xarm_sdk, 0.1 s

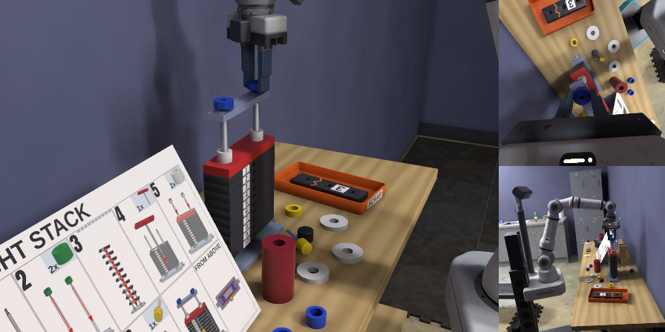R 533 -145 1136, -1 0 -100, -76 65 1, 31. Camera 347 801 1378, 19 -90 -39, -98 -21 0
arm.set_servo_cartesian([533.0, -144.8, 1135.6, 179.7, -0.3, -130.2])
arm.set_gripper_position(243)

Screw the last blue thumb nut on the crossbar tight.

arm.set_servo_cartesian([534.6, -143.2, 1135.5, 180.2, -0.2, -160.7])
arm.set_gripper_position(0)
